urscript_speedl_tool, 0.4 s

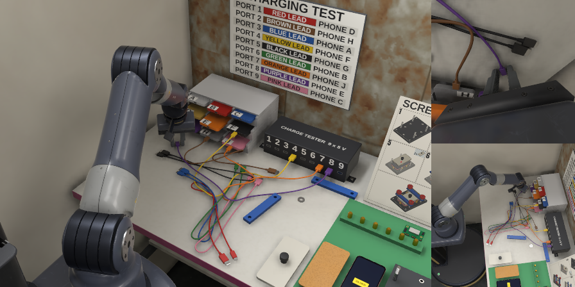R -138 966 1230, -3 97 26, -99 0 -13, 21. Base. Camera 980, -1 62 78, 100 2 0

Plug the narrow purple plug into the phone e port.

speedl(in_tool([-0.001, 0.001, -0.001, 0.00, 0.00, 0.00]), a=5)
rq_move(255)
set_base([0.000, 0.000, 0.000])
